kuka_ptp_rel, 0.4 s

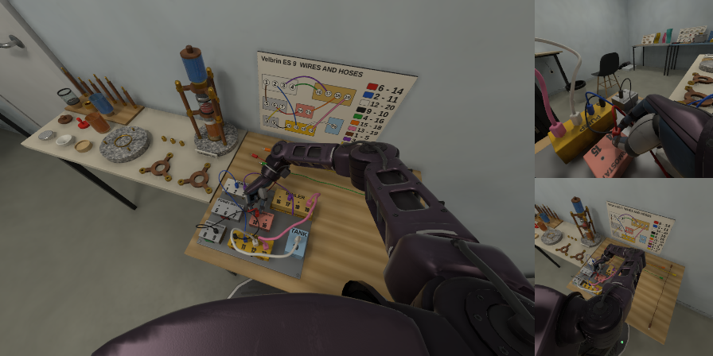R joints 65 21 -104 65 139 -68 -52, 370 8 67, -71 0 -70, 1 100 0, 2, tips 13 28 104, 15 46 105, 6 37 53, -9 36 47, -18 35 43. Torso joints 719. Base. Head -5 57. Camera 120 -7 646, 54 -4 -84, -8 -100 0

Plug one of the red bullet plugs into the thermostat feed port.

PTP_REL {A1 -0.53, A2 -0.16, A3 0.00, A4 0.12, A5 -0.32, A6 0.54, A7 -0.01}
GRIP(0.0)
SET_thumb({thumb_x 0.0, thumb_y 2.4, thumb_z -1.1})
SET_index({index_x 0.9, index_y -2.9, index_z -1.3})
